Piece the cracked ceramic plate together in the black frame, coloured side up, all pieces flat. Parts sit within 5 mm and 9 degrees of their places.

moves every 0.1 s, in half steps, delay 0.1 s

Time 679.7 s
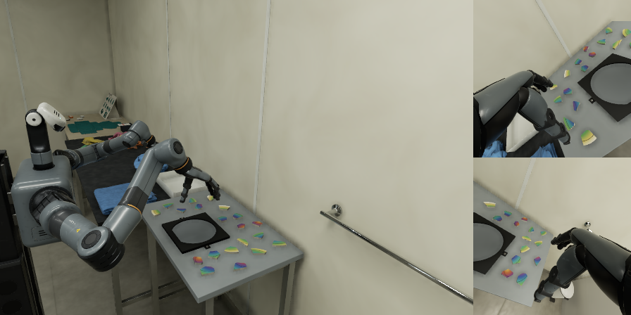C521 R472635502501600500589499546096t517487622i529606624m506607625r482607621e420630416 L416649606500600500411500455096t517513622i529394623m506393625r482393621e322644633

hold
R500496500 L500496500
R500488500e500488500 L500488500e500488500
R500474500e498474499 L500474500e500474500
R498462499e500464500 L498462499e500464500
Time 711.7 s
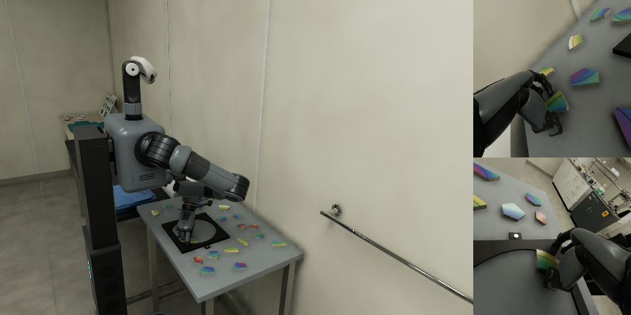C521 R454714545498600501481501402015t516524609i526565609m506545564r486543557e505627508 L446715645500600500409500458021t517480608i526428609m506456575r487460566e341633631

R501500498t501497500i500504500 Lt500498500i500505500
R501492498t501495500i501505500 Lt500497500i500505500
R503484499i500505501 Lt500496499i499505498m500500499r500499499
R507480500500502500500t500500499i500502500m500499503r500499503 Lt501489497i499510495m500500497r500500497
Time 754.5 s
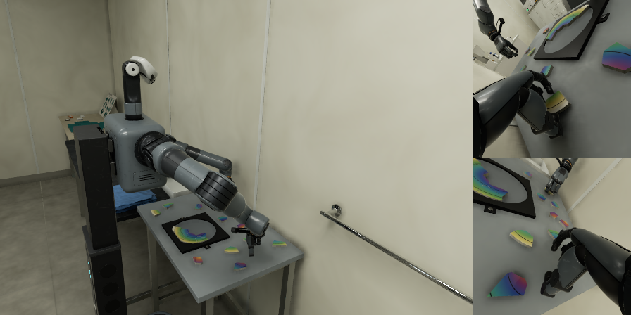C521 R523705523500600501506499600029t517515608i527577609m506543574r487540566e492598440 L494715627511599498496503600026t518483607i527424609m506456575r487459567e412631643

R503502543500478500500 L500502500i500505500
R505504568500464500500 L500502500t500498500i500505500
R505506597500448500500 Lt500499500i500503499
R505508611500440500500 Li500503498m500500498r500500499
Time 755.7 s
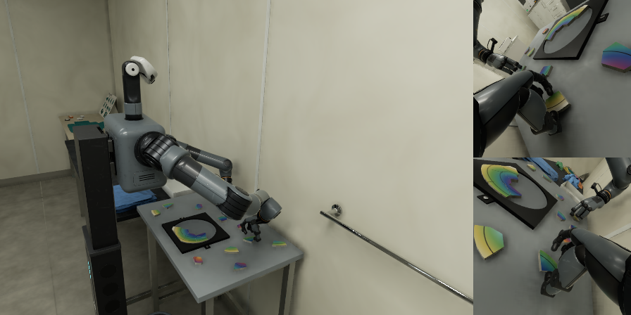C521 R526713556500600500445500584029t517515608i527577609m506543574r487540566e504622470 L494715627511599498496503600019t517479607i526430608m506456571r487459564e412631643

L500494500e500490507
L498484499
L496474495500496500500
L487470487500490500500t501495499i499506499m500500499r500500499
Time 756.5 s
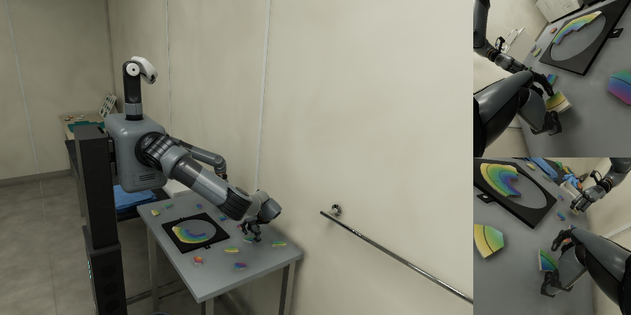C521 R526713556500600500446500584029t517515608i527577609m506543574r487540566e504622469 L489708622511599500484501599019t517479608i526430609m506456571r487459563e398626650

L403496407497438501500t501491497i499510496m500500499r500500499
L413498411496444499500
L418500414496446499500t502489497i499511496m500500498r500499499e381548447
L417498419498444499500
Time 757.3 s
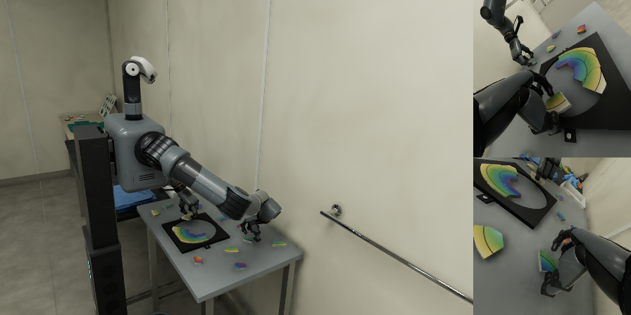C521 R526713556500600500446500584029t517515608i527577609m506543574r487540566e504622469 L449706586507600505413504549019t517479608i526431610m506456568r487458560e346639630

L477510480502482501500t503485495i499514494r500500499
L494508494
Lt503484494i499515493m500499499r500500499
L499502502
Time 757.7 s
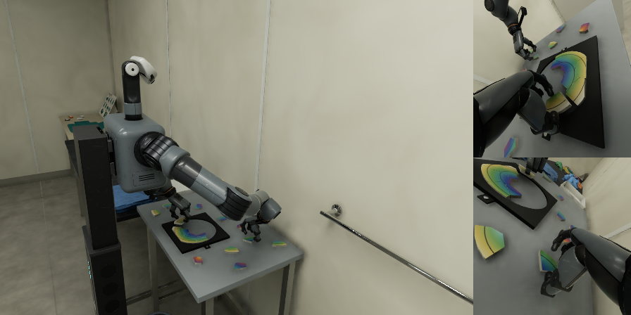C521 R526713556500600500446500584029t517515608i527577609m506543574r487540566e504622469 L443708580506600507406503534019t517479608i526431610m506456567r487458559e336642616

Lt503483493i499516492m500500498r500500499
hold
Lt503482493i499518491m500500499r500499499
hold
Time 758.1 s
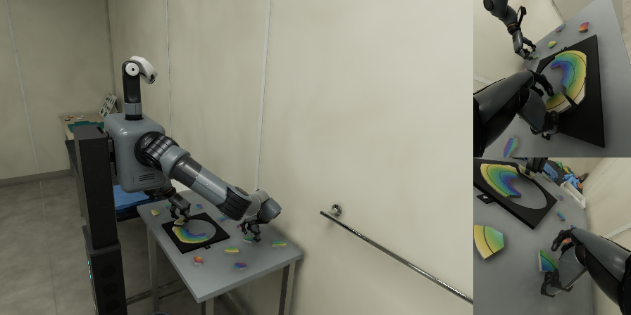C521 R526713556500600500446500584029t517515608i527577609m506543574r487540566e504622469 L442708580506600507406503534019t517479608i526430610m506456565r487458558e336642616

Lt503480493m500499499r500499499
hold
hold
R500504500 L501500498497500501500
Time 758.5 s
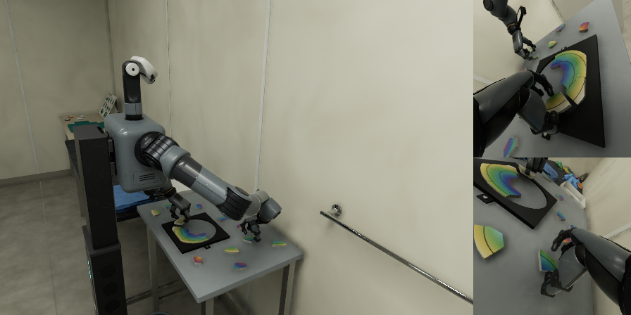C521 R526713556500600500446500584029t517515608i527577609m506543574r487540566e504622469 L442708580506600507406503534019t516478608i526431610m506455564r486457557e336642616

R499510502 L501500498496502502500
R499516502 L502502501492504504500
R500518500e502502508 L503504499490506508500
R500514500 L502508501491506506500
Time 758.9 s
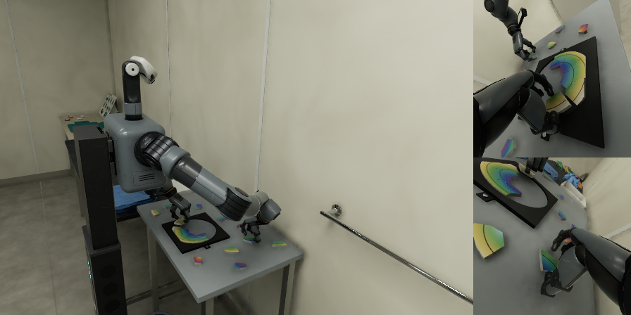C521 R525715556500600500446500584029t517515608i527577609m506543574r487540566e504623470 L443708580504600504407502536019t516478609i526431610m506455564r486457557e337641618

R500510500 L500510500495504504500
R498506499 L500510500
L498510499
L498510499500498500500
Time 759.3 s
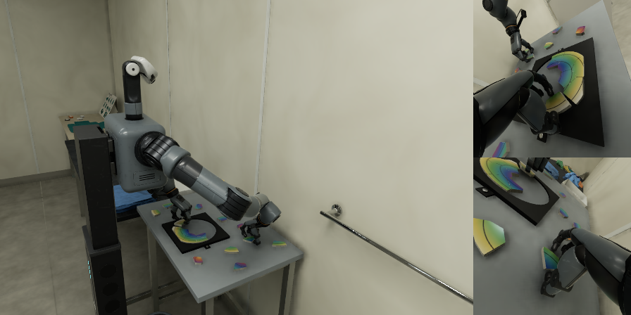C521 R526717556500600500446500584029t517515608i527577609m506543574r487540566e504624471 L443710580501600500408501538019t516478609i526431610m506455564r486457557e340641622

L497510498500496500500
L495508497500494500500
L492504494500492500500
L493500496500494500500t504480492i498519491m500500499r500500499
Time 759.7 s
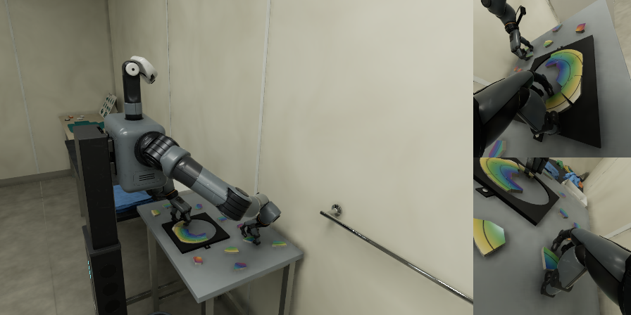C521 R526717556500600500446500584029t517515608i527577609m506543574r487540566e504624471 L442713579501600500407501536019t516478608i526431610m506455564r486457557e339642620

L497500498
hold
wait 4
R498502499t500505500i500495500 L500502500t502490497i499510496
L498504499t500499500i500501500
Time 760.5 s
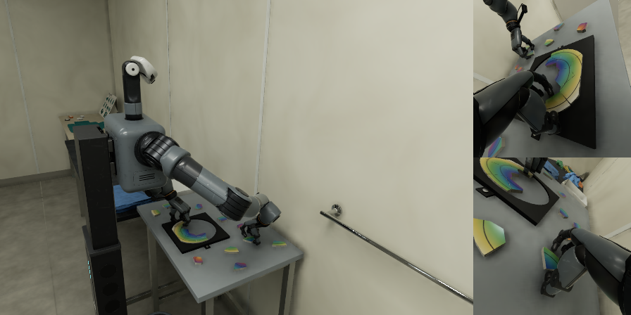C521 R525717556500600500446500584029t517515608i527577609m506543574r487540566e504624471 L441713579501600500406501534019t516478608i526430610m506455563r486457556e338642618

Ri500495500 Lt500501500i500499500
Rt500503500i500495500 Lt500502500i500498500
Rt500503500i500495500 Lt500503500i500497500
R500500500t500500499i500499500 L500500500t500504500i500496500
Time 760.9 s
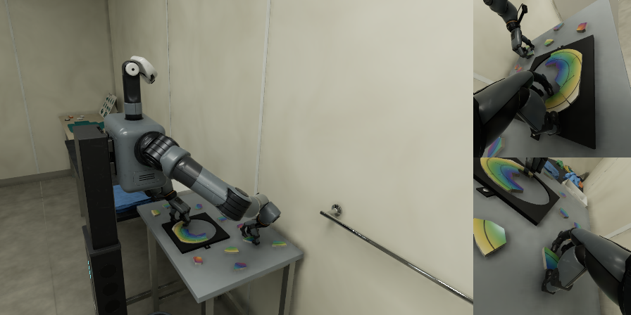C521 R525717556500600500446500584021t517520608i526571609m506543574r487540566e504624471 L441713579501600500406501534020t516479608i526430610m506455563r486457556e338642618

Rt501505498i500494497m500500499r500500499 L500492500i500495500
Rt501512496i499488494m500500497r500500497 L502482501m500501503r500501502
Rt502517495i499483492 L502478508t501500499i500499499m500500506r500502506
Rm500500497r500500497 L501480520m500500506r500503507
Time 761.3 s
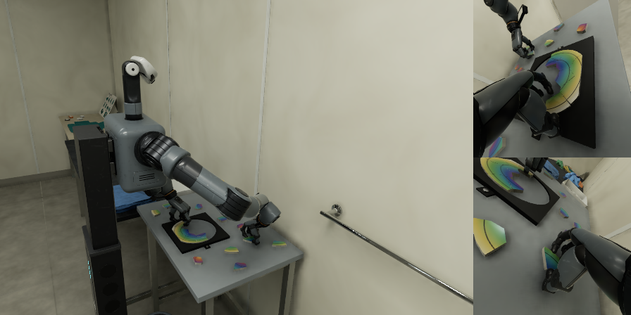C521 R525717556501600500446500584019t517521607i526569609m506543574r487540566e504624471 L441712579501600500406501534026t516482608i527425610m506455563r486457556e337642618

Rt503519494i499482492m500500497r500500497 L503478550m500500506r500502506
Rm500500497r500500497 L505478583500502500500m500501505r500500504
Rm500500497r500500497 L507482613m500501505r500500503
Rm500500497r500500497 L510490634498504499500
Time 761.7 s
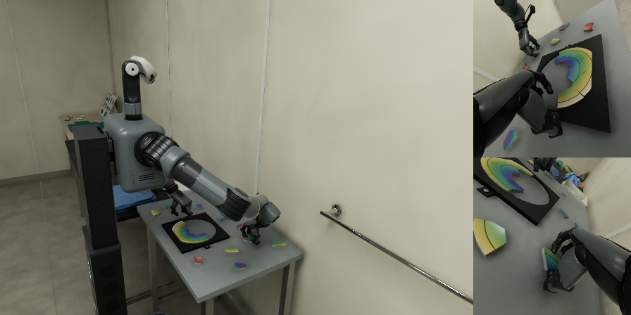C521 R525717556501600500446500584018t515521608i526569609m506543570r487540562e504624471 L442707586501600500406501534026t517482608i527425609m506456571r487460564e338635627

L510492644500504500500r500500501
Rm500500497r500501498 L511494646500504500500
R500492500 L510496644
R500482500 L510498641500502500500
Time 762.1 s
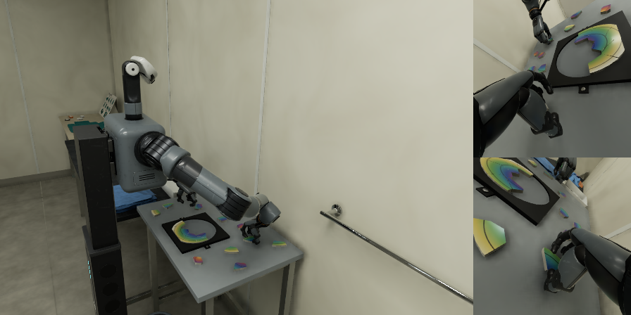C521 R525717556501600500446500584018t515522608i526568609m506543566r487541558e504624471 L444705618501600500407501537025t517482607i527425609m506456575r487460566e344616645

R498476499t506518493m500501499r500501499 L507498623
R493474500500502500500 L506498600500502500500
R483470501500508500500 L502498562
R473468501500514500500 L500498529
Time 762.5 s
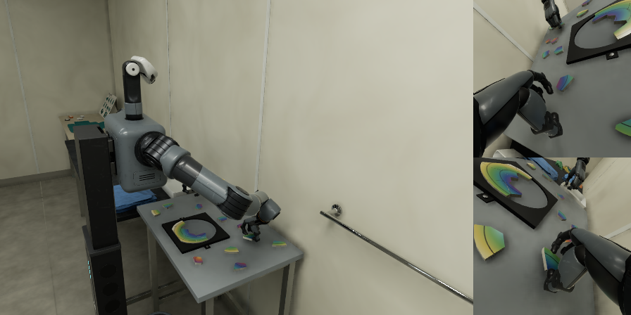C521 R525713556500600500446500584018t515522608i526569609m506544564r487542557e504621469 L446705645501600500408501539025t517482607i527425609m506456575r487460566e354602654

R458472501499522502500
R453478502499528502500 L498500499
R450488503500536500500
R450496503498546499500
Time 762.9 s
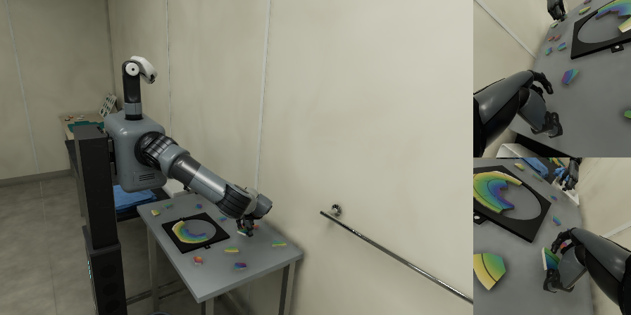C521 R517707557500600500460500591018t516522608i526569609m506544564r487542557e503617462 L446705649501600500408501539025t517482607i527425609m506456575r487460566e356601654

R449498505500554500500
R446500505502558501500e439558455
R445502504502566501500
R447502503501574498500
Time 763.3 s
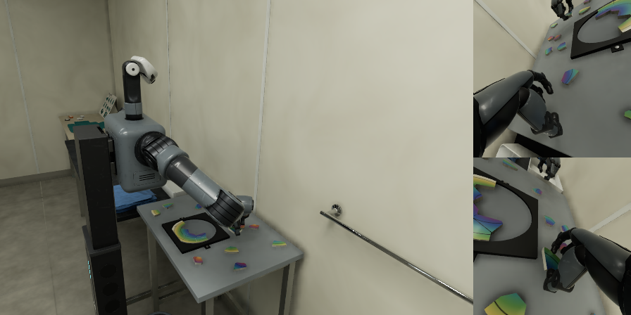C521 R505706558499600500495500600018t516522608i526569609m506544564r487542557e496622454 L446705649501600500408501539025t517482607i527425609m506456575r487460566e356601654

R450502503499582497500
R451504501499590497500
R450504500499598497500
R447504501498604499500
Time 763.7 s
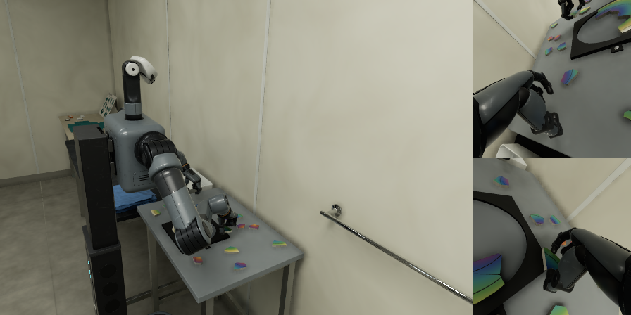C521 R495706559499600501543500590018t516522608i526569609m506544564r487542557e470644450 L446705648501600500408501539025t517482607i527425609m506456575r487460566e356601654

R446504502498610499500
R447508503498612499500e367558599
R452512504498604499500e395538601
R459514504497588498500e434522588
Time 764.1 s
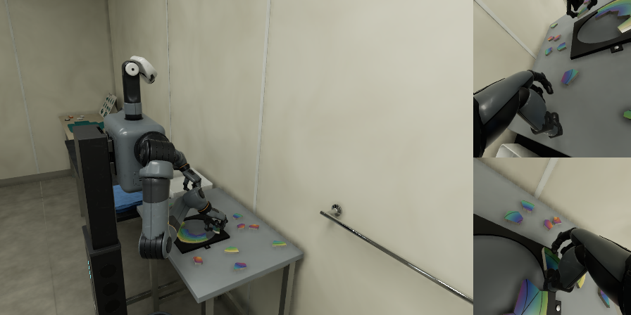C521 R483706560500600503597499525018t516522608i526569609m506544564r487542557e439660465 L446705648501600500408501539025t517482607i527425609m506456575r487460566e356601654

R473514501496558499500e475512560
R487512501497530501500e499506531
R497510498499512502500e504504512
R498504499t506519493r500501500
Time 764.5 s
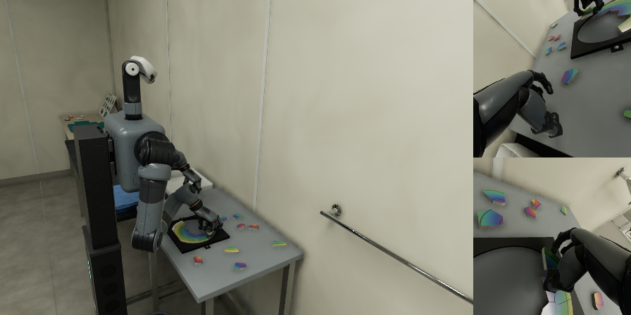C521 R478709561502600502598499480018t516522608i526569609m506544564r487542557e431663477 L446705649501600500408501539025t517482607i527425609m506456575r487460566e356601654

hold
hold
hold
hold
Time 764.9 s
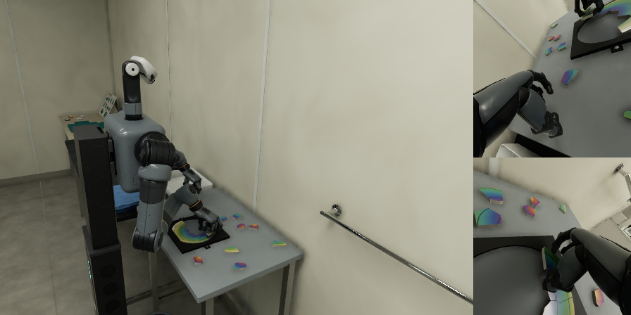C521 R478709561501600502598499478018t517522608i526569609m506544564r486543557e431663478 L446705649501600500408501539025t517482607i527425609m506456575r487460566e355601654

hold
R501502498498500506500
R501504498498498513500
R503508499501498513500
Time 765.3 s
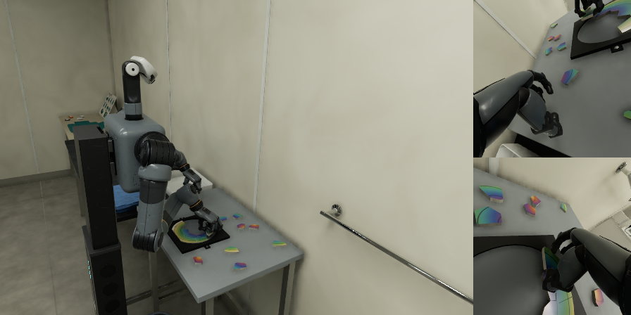C521 R478710561498600501598502479018t517522608i526569609m506544564r486543557e431664478 L446705649501600500408501539025t517482607i527425609m506456575r487460566e355601654

R503510499501498510500
R501510498
R500508500
R499506497500502500500
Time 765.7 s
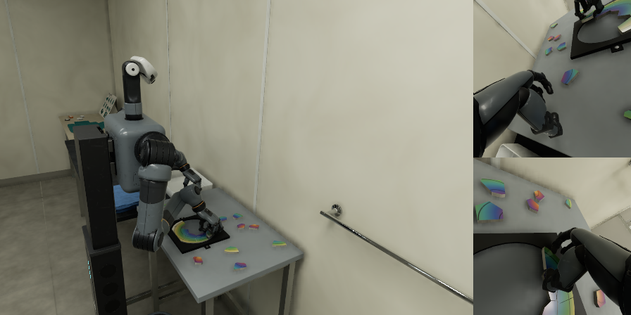C521 R478712560492600501598508480018t517522608i526569609m506544564r486543557e431664479 L446705649501600500408501539025t517482607i527425609m506456575r487460566e355601654

R499504494500504500500
R498502492500506500500
R498502489500508500500
R498500492500506500500
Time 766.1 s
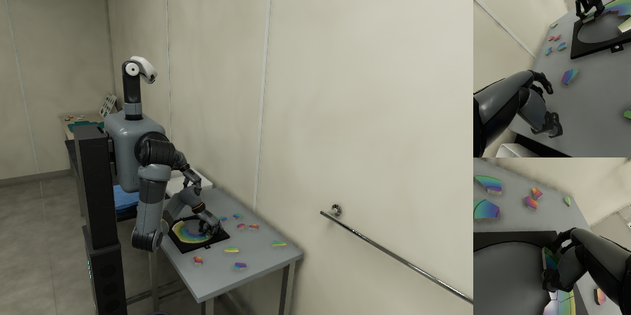C521 R478712560492600501597508477018t517522608i526569609m506544564r486543557e430664479 L446705649501600500408501539025t517482607i527425609m506456575r487460566e356601654

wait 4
R500500500
hold
hold
R500500500t502510497i499490496
R502502501t500501500i500499500
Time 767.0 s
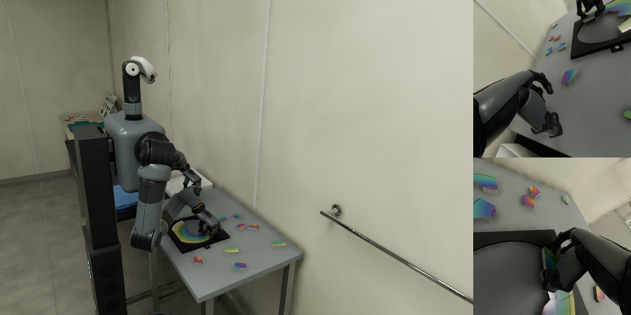C521 R478713559492600502596508475018t517522608i526569609m506544564r486543557e429663478 L446705649501600500408501539025t517482607i527425609m506456575r487460566e356601654

Rt500499500i500501500
Rt500498500i500502500
Rt500497500i500502500
R500500500t500496500i500502500
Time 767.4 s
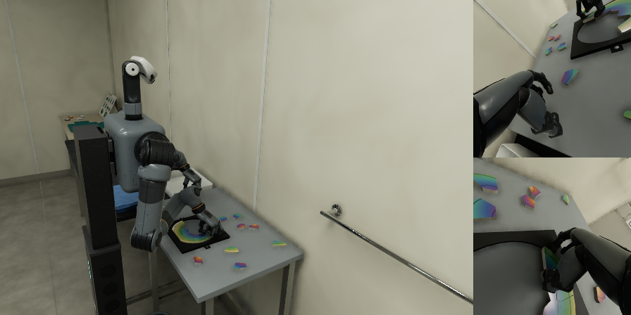C521 R478713559492600502596508475020t517521608i526571610m506544564r486543557e429663479 L446705649501600500408501539025t517482607i527425609m506456575r487460566e356601654

R500492500t501491502i501509501m500499504r500499504
R500484500t500492503i501511502m500500506r500499505
R502480504500498500500t500496501i500507501m500500506r500499505
R508480513500492500500i500501501m500500506r500499505
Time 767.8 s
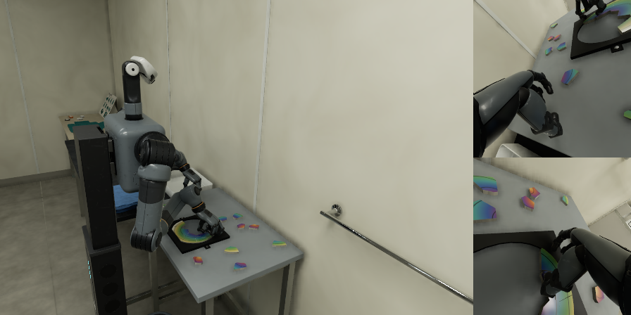C521 R478711559492600502596508475032t517513610i527579611m506544567r487542560e429663479 L446705649501600500408501539025t517482607i527425609m506456575r487460566e356601654

R523480534498476499500t500501499i500499500m500500505r500499504
R540482555499460497500r500499504e572508514
R556488575501444496500t500501500m500500502e596504518
R567496588502434497500e599498525 L502500501
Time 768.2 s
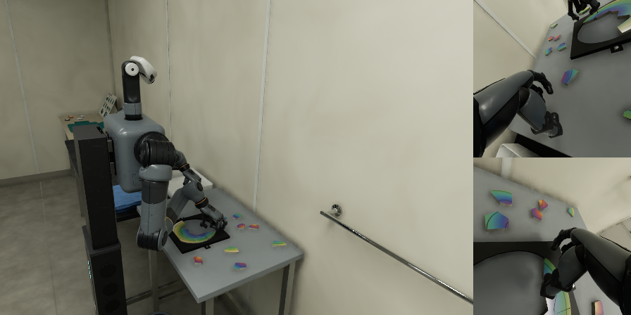C521 R482707565493600500599507491033t517512610i527580611m506544574r487541565e437665481 L446705649501600500408501539025t517482607i527425609m506456575r487460566e356601654

R571498595503430495500e595492530
R570498597505428496500e594486531
R568498596505428496500e595480534
R568500593508430496500e592474535
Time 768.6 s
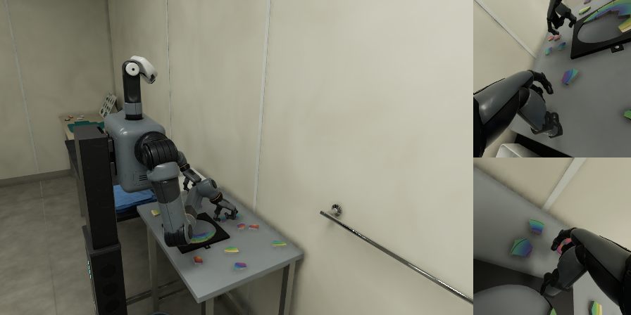C521 R497707585497600498591503541032t517513610i527580611m506544575r487541567e458663488 L446705649501600500408501539025t517482607i527425609m506456575r487460566e356601654

R561508581507440497500e579470536
R551516565506452499500
R530518542506468499500
R514518522506484499500
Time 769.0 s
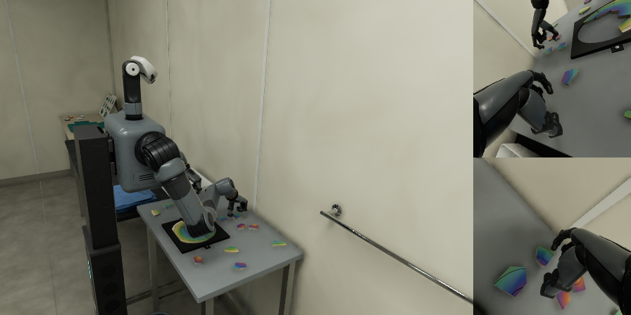C521 R509709602500600499565500576032t517513610i527580611m506544575r487541567e475657496 L447705649501600500408501539025t517482607i527425609m506456575r487460566e356601654

R506512506503494499500
R500504500
hold
hold
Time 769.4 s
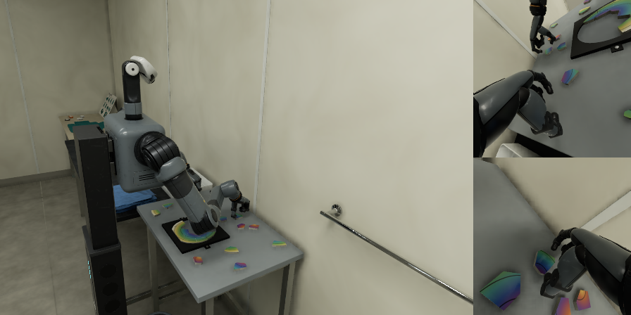C521 R511711605501600501559498581032t517513610i527580611m506544575r487541567e477656497 L446705649501600500408501539025t517482607i527425609m506456575r487460566e356601654

hold
hold
hold
L500500493500498500500
L502500482500496500500
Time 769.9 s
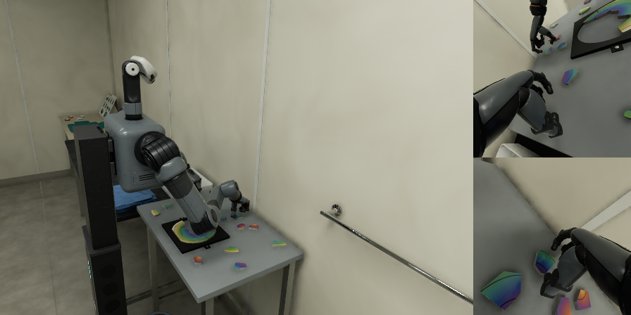C521 R511711605501600501559498581032t517513610i527580611m506544575r487541567e477656497 L446705649501600500408501539025t517482607i527425609m506456575r487460566e356601654

L506502458500490500500e482526488
L512502436500484500500e466552475
L515502409498476499500e454582457
L519502392499472497500e448608434
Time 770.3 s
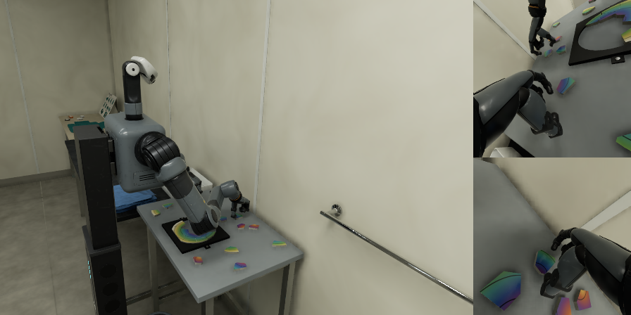C521 R511711605501600501559498581032t517513610i527580611m506544575r487541567e477656497 L448705638500600499405501531025t517482607i527425609m506456575r487460566e352606652

L521502382501468496500
L524500374501464496500
L525502368502464497500
L526502366502464497500
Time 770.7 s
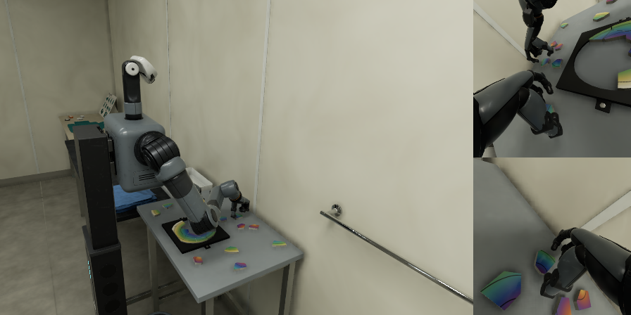C521 R511711605501600501559498581032t517513610i527580611m506544575r487541567e477656497 L452705612503600499400503506025t517482607i527425609m506456575r487460566e342632633

L528502365502464497500
L527500362502464497500e519574345
L527500362502464497500e528552350
L528500365502466497500e532532358
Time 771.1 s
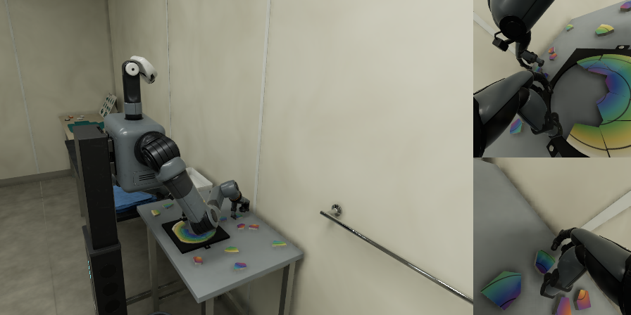C521 R511711605501600501559498581032t517513610i527580611m506544575r487541567e477656497 L458706583505600500402505479025t517482607i527425609m506456575r487460566e343653601

L526498373502468494500e534516376
L523498393501472496500e537510416
L517500420501480498500e533508450
L510500456501490498500
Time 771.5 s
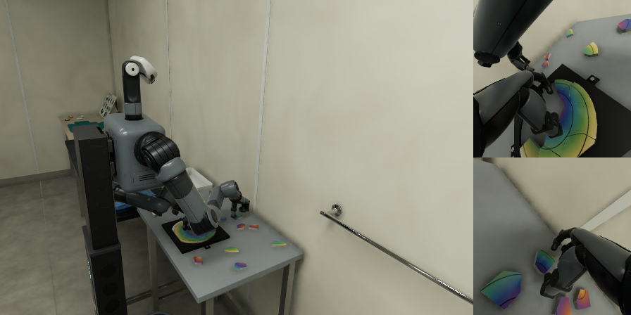C521 R511711605501600502559498581032t517513610i527580611m506544575r487541567e477656497 L463706558507600503410507457025t517482607i527425609m506456575r487460566e350658575

L505500482501496498500
hold
hold
hold
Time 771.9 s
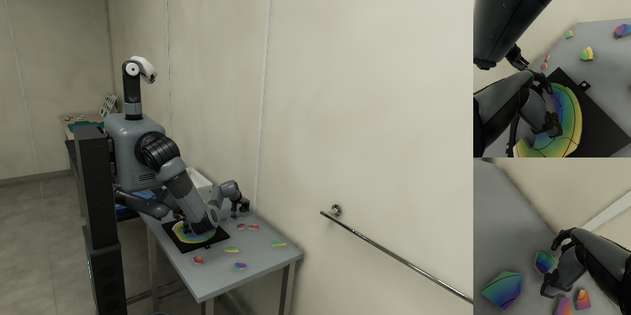C521 R511711605501600501559498581032t517513610i527580611m506544575r487541567e477656497 L463706554507600504412508454025t517482607i527425609m506456575r487460566e353658571

L500500500
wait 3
Lt503499501i500498501m500500501
Lt524486504i501483506m500498514r500500505
Lt544465498i503463506m500475542r500494529
Lt547445483i505446492m500425544r497456552
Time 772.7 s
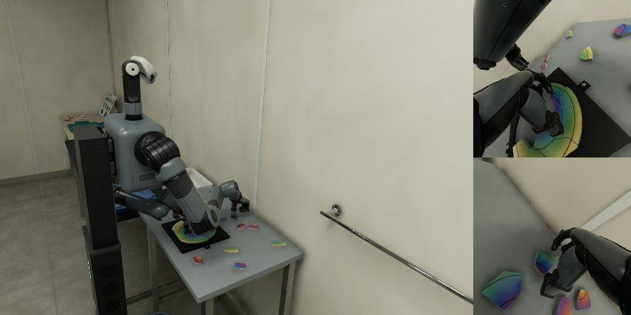C521 R511711605501600501559498581032t517513610i527580611m506544575r487541567e477656497 L463706554507600504411508454025t519481608i527423610m506456576r487460567e353658571

Lt524436468i505453482m500396509r492405530
Lt496446467i503473484m500418483r491404497
Li501489491
Lt494492495i500499499m500496496r499489492
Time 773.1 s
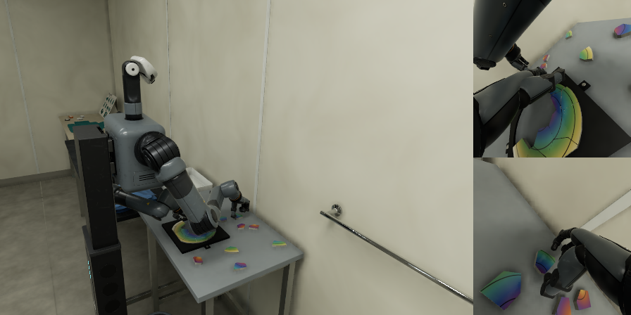C521 R511711605501600501559498581032t517513610i527580611m506544575r487541567e477656497 L463706554507600504411508454035t571410582i533361600m506357611r480375613e353658571

Lt496502505i499508507m500524516r501507506
Lt493511513i498514513m500573519r505547521
Lt484516516i497524518m500601481r508589498
Lt477517514m500579446r507588458
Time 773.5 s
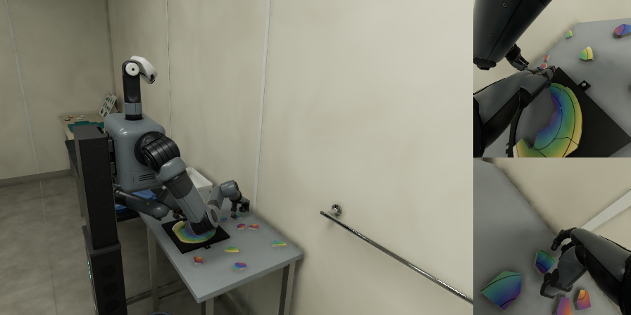C521 R511711605501600501559498581032t517513610i527580611m506544575r487541567e477656497 L463706554507600504411508454014t560404582i532367605m506381623r480375612e353658571

Lt482511506m500536448r503551442
Lt491506501i499508504m500506475r500513462
Lt497504501m500501493r500501487
Lt498503501m500499494r500500494
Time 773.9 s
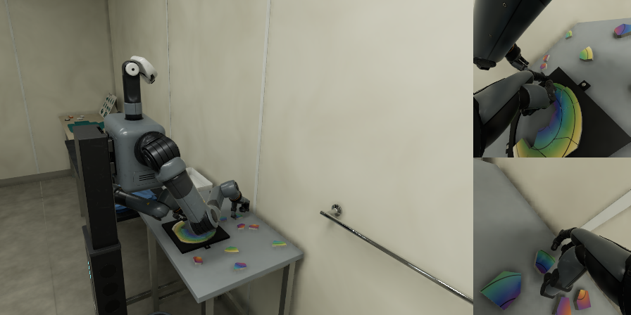C521 R511711605501600501559498581032t517513610i527580611m506544575r487541567e477656497 L463706554507600504411508454000t537420593i530386619m506460570r487463566e353658571

L500504500
L499512502
L499518502497500501500
L497520501
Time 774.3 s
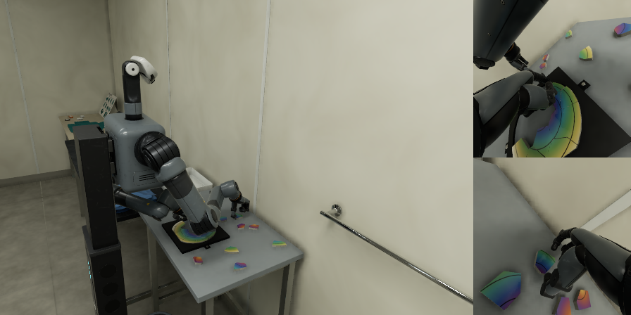C521 R511711605501600501559498581032t517513610i527580611m506544575r487541567e477656497 L463707555507600504411508454000t536422594i530390621m506459565r487463560e353658571

L500518500
L500518500
L500512500
L498506499
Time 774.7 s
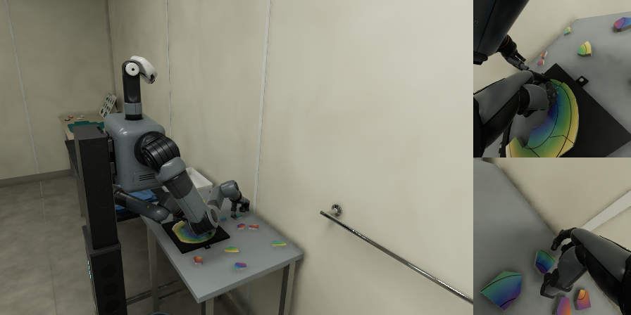C521 R511711605501600501559498581032t517513610i527580611m506544575r487541567e477656497 L463711555507600502411507454000t535423594i530389621m506459564r487463560e353659572

L499506497i500501500
L501504496
L500504493i500502501
L499504490i500502501
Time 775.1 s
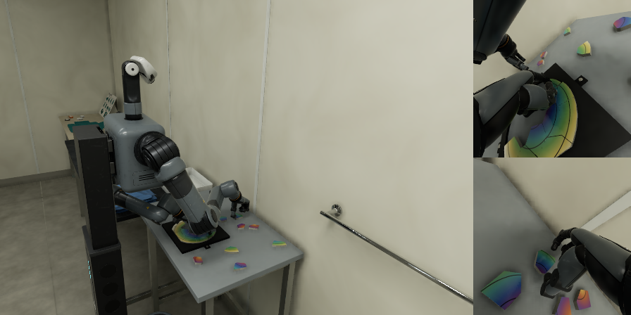C521 R511711605501600501559498581032t517513610i527580611m506544575r487541567e477656497 L463711554508600503412508454000t535423594i530389620m506459564r487463560e353659572

Li500503501
L499504494
L498502496i500504501
L498496499i500504502
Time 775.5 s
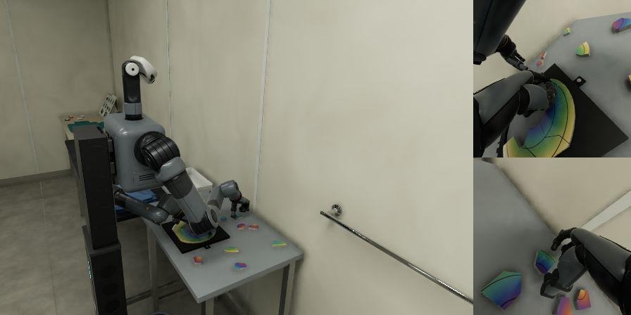C521 R511711605501600501559498581032t517513610i527580611m506544575r487541567e477656497 L463711553508600503412508454000t535423594i530388620m506459564r487463560e353659572

L498490499
L500480500i500503502
L500474500i500501500
L500476500i500499499
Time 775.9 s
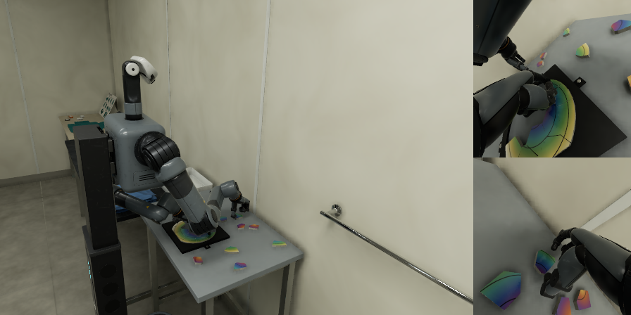C521 R511711605501600501559498581032t517513610i527580611m506544575r487541567e477656497 L463710553507600502411508454000t535423594i529392621m506459564r487463560e353658571

L500484500i500498499
L500492500
hold
hold
